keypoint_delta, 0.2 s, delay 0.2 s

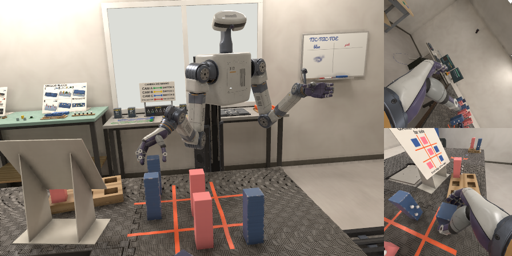R -172 392 1057, 8 79 -61, -99 0 -13, 72, tips 15 3 124, 21 90 126, 4 89 125, -13 89 122, -28 88 109. L 577 173 1346, -47 -16 -87, -88 1 47, 96, tips 15 12 123, 21 -106 124, 4 -106 125, -13 -107 122, -28 -104 102. Base. Camera 534, -1 25 97, 100 5 0

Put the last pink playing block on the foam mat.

R469435491508500503495500499t500497500i500503500m500505500r500505500l501506498 L500500500 B500500500
